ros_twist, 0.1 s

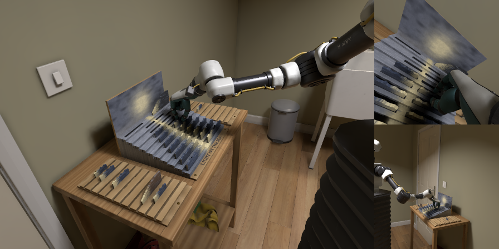R 429 -547 928, 9 -6 -99, 82 -56 11, 4, tips 15 34 124, 16 61 125, 6 45 67, -10 42 59, -22 40 53. Base. Camera 416 215 1354, -1 -86 -52, -100 5 -6

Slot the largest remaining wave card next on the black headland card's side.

twist: {linear: {x: 0.014, y: 0.022, z: 0.066}, angular: {x: -0.04, y: 0.01, z: -0.04}}
gripper: {position: 0.004}
thumb: {thumb_x: 0.000, thumb_y: 0.000, thumb_z: 0.000}
index: {index_x: 0.000, index_y: 0.000, index_z: 0.000}
middle: {middle_x: 0.000, middle_y: -0.010, middle_z: 0.020}
ring: {ring_x: 0.000, ring_y: -0.010, ring_z: 0.014}
little: {little_x: 0.004, little_y: -0.005, little_z: 0.020}
cmd_vel: {linear: {x: 0.000, y: 0.000}, angular: {z: 0.00}}
